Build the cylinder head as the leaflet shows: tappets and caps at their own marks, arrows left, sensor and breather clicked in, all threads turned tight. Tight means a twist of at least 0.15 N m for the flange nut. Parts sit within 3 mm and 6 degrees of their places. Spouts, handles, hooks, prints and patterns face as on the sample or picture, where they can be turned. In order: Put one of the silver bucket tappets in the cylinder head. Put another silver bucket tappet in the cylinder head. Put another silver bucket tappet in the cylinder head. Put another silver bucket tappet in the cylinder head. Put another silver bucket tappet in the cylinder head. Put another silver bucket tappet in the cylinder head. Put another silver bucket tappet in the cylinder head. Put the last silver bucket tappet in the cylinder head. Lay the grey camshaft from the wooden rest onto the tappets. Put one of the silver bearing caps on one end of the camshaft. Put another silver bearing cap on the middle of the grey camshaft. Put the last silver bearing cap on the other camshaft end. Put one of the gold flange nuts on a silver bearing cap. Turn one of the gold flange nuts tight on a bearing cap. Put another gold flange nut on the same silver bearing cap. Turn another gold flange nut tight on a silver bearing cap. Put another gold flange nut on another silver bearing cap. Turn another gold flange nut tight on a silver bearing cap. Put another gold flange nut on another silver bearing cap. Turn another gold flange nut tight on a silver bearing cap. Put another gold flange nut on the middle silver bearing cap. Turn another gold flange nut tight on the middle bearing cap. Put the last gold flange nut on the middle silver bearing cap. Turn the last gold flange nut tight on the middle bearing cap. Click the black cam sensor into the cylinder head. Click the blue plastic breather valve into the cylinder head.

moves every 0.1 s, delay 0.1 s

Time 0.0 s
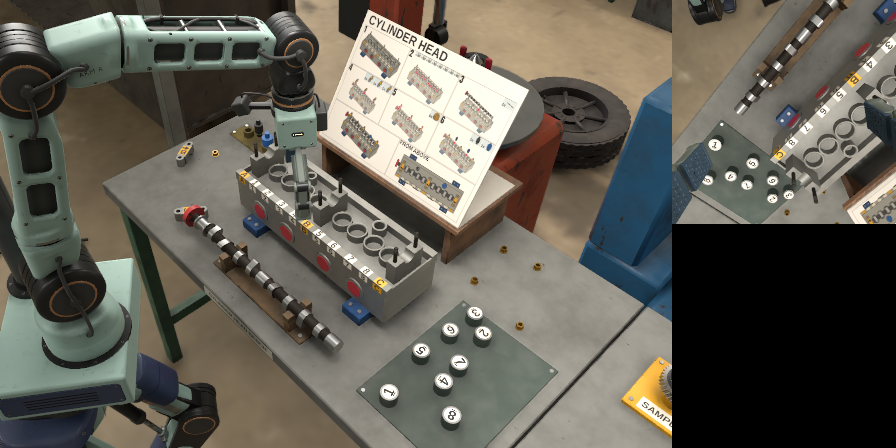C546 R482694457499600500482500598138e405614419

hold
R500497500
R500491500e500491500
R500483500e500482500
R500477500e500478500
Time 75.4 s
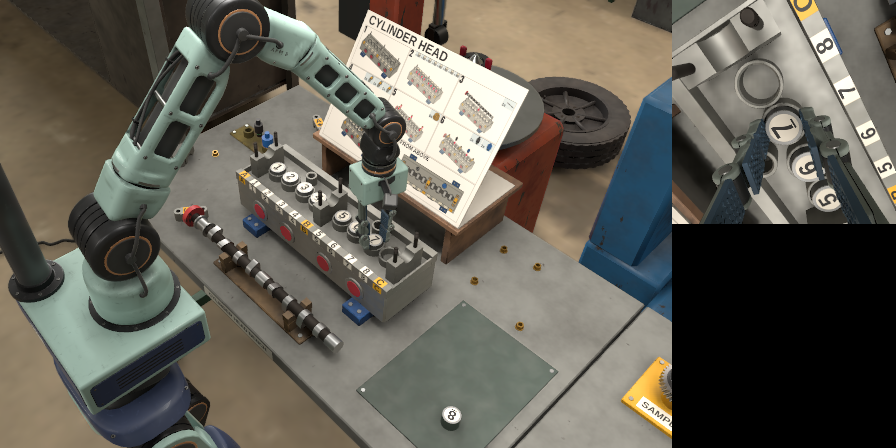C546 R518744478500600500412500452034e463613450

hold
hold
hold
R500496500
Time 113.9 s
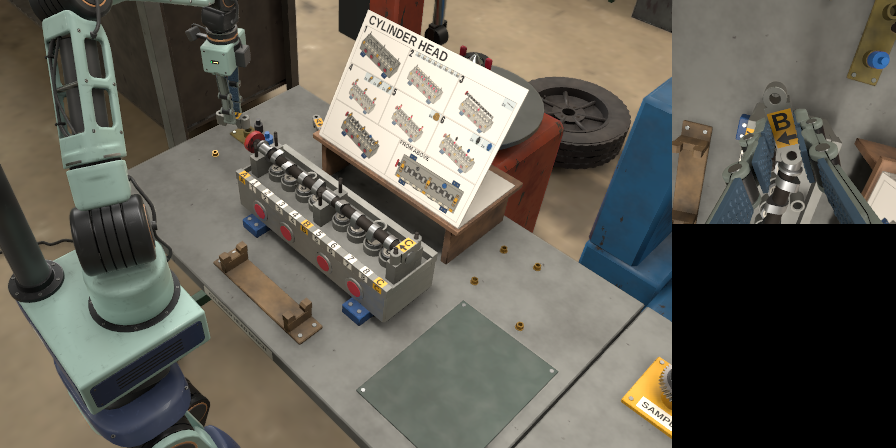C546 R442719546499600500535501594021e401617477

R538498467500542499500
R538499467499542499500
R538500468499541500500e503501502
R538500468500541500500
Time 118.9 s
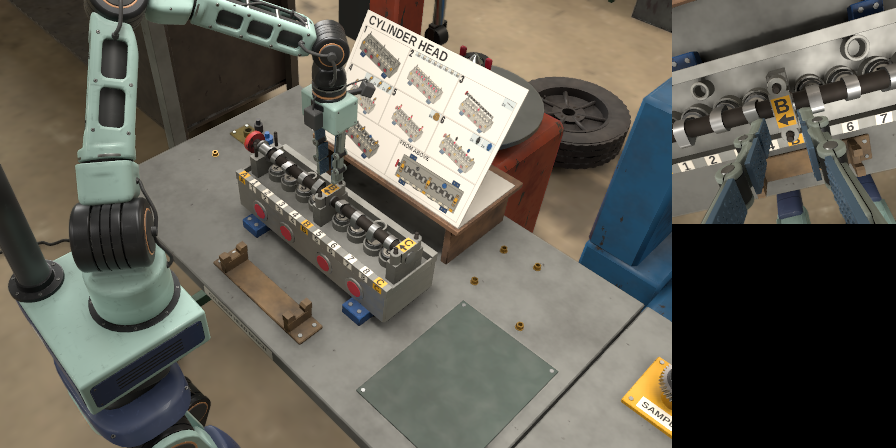C546 R495722502499600501569501428031e415622483

hold
B501503500
B502507500
B504512500
B505516500
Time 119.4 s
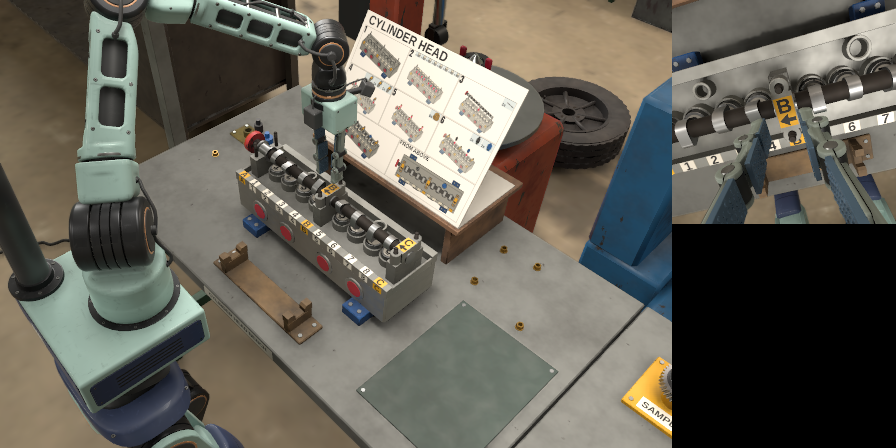C546 R494722503499600501569501428031e414622484

B506521500
B508525499
B509529499
B510532500
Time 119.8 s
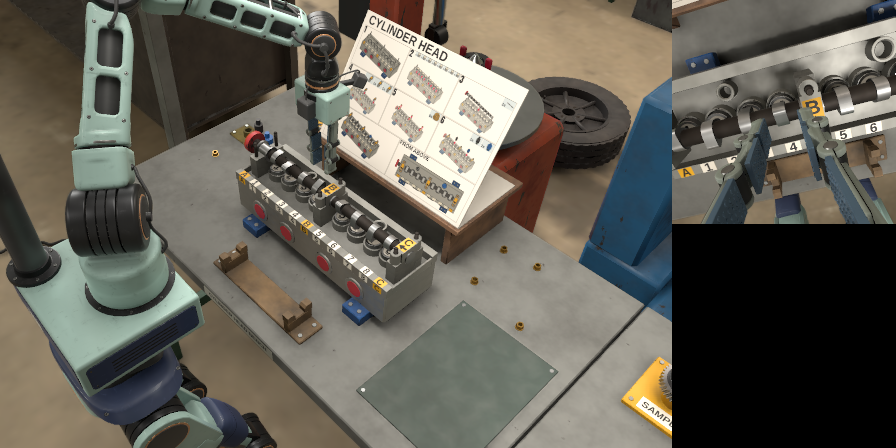C546 R491722511499600501569501428031e411622493

B511534500
B511535500
B512537499
B512538499
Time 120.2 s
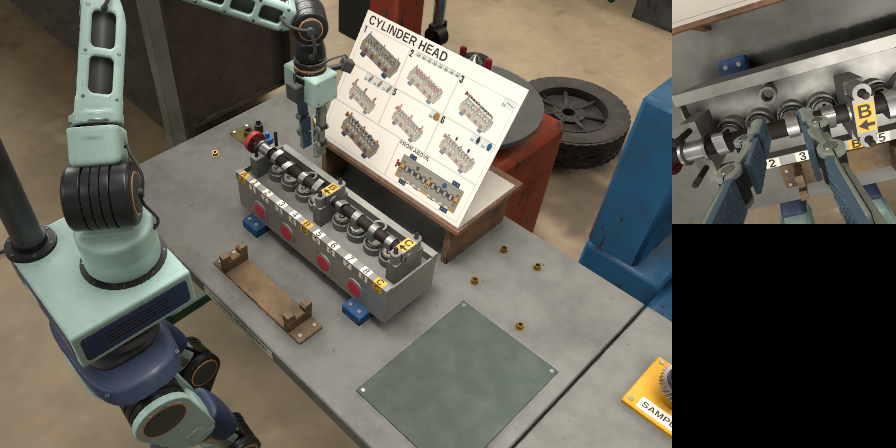C546 R485722523499600501569501427031e404622506

B512537500
B511536500
B511535500
B510533499
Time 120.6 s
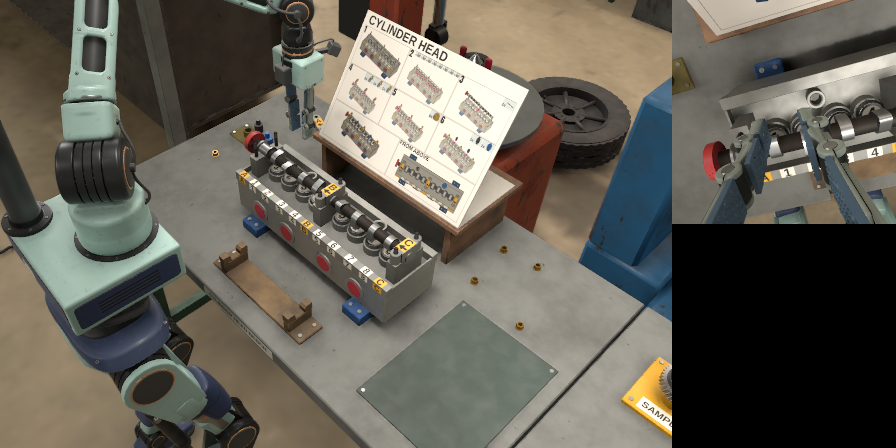C546 R477722540499600500569501427031e397622522

B509530499
B508526500
B507522500
B506519500
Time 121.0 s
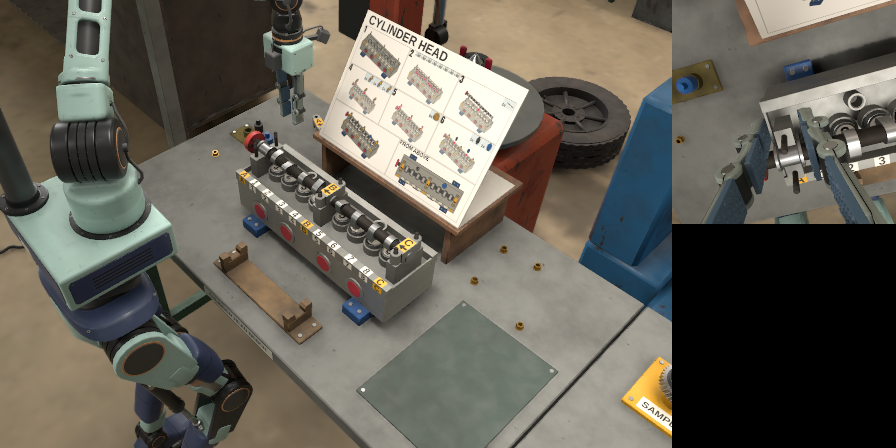C546 R471722552499600500569501427031e391622534

B505514500
B503509500
B501504500
hold
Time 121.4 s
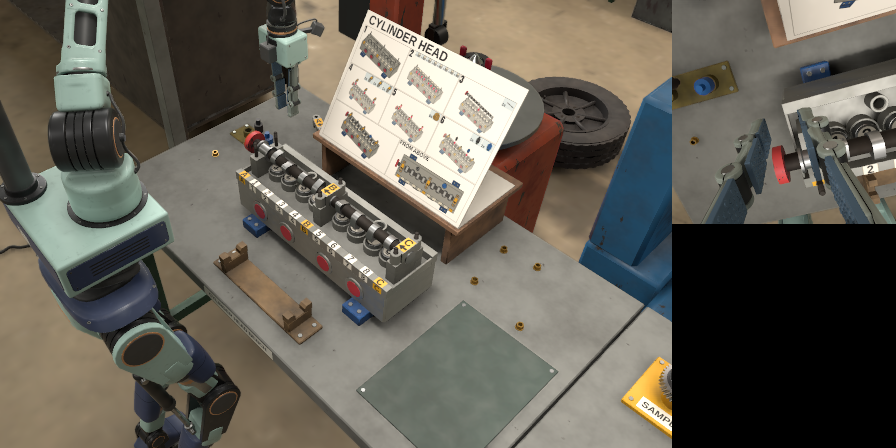C546 R469722559499600500569501427031e388622540

hold
hold
hold
R502504506500497500505
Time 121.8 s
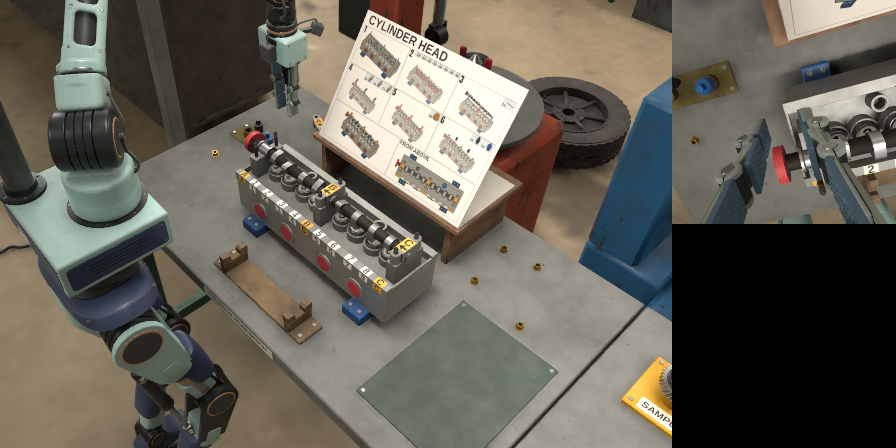C546 R469722559499600500569501427031e388622540

R504509513500493500500
R507518524500486500500
R510524534500480500500
R512529540500477500500
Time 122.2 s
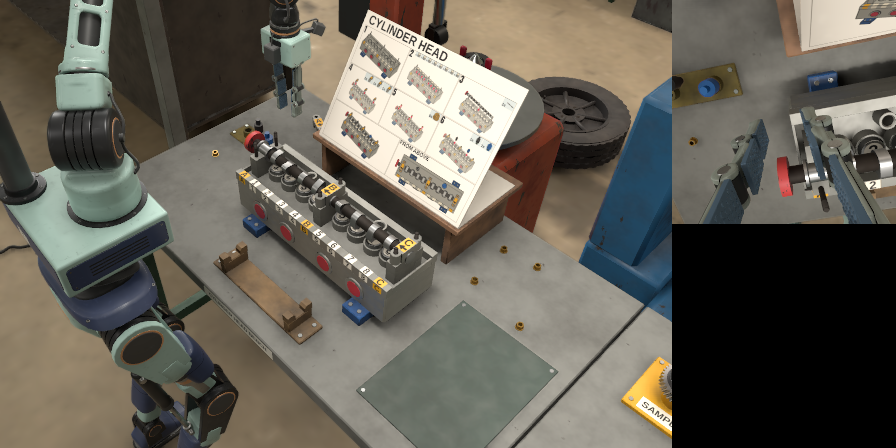C546 R470726564499600500576501435036e391625543

R512531543501476500500
R513531544501475499500
R513531544501474499500
R513531544501474500500e523536515
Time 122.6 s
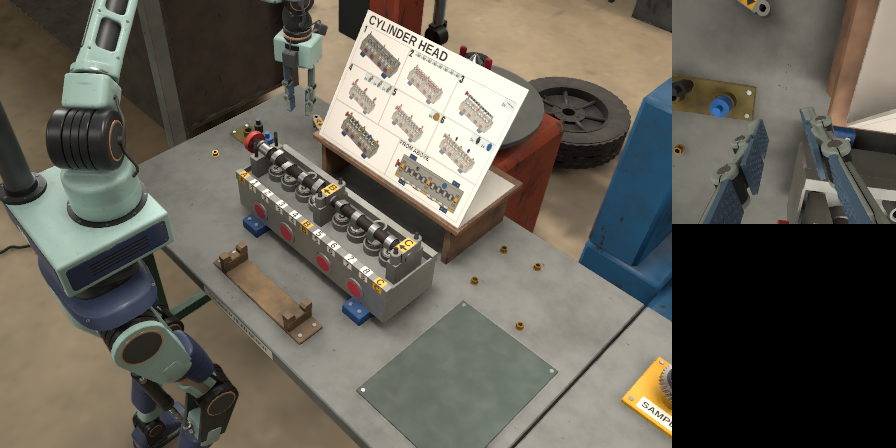C546 R475738582499600499594501466036e401636551

R513532544501475500500
R513532544501475499500
R513531543502475499500
R512531537502478500500
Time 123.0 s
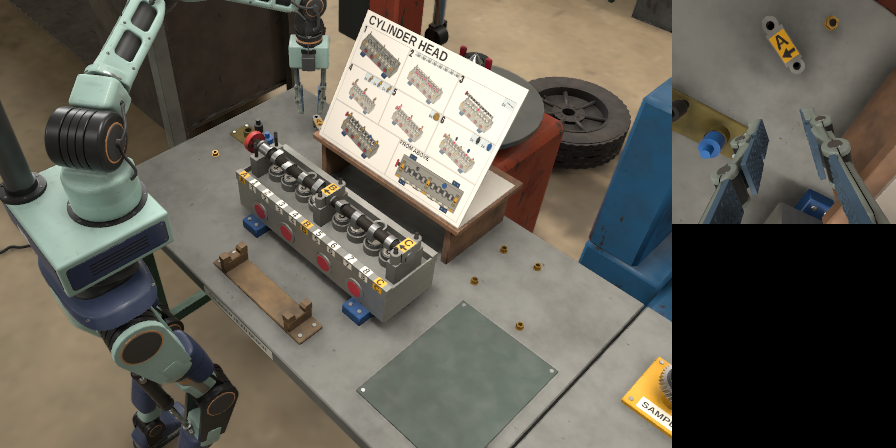C546 R481752601499600499600501503036e412653557

R509529530501483500500
R506521520501489499500
R503513512502494499500
R502506505502497500500
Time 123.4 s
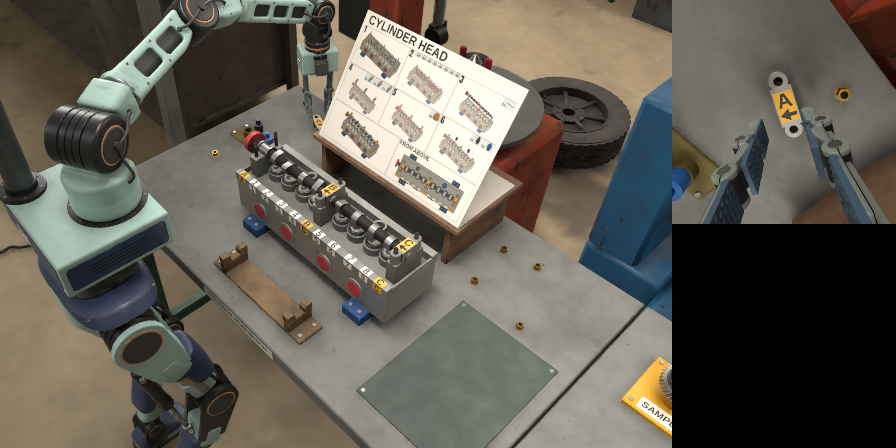C546 R485764614499600499596502529036e423670557

R501502501501499500500
hold
R500499501
hold
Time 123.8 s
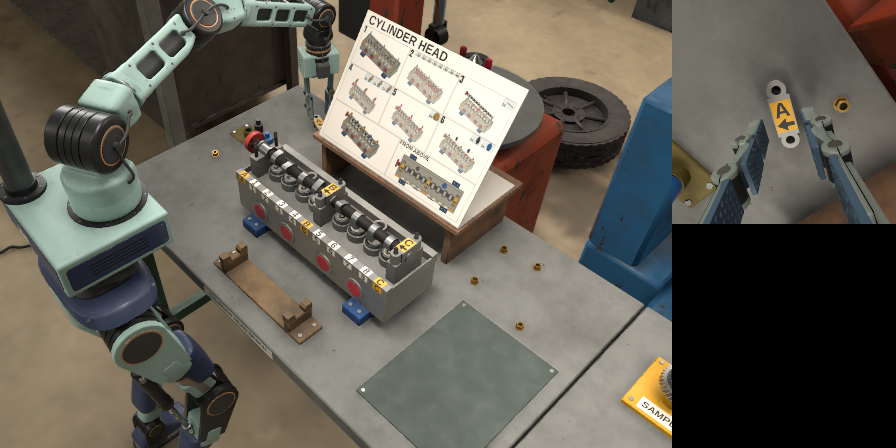C546 R485765615499600500595501532036e424672557

hold
hold
hold
R500503500
R500507500
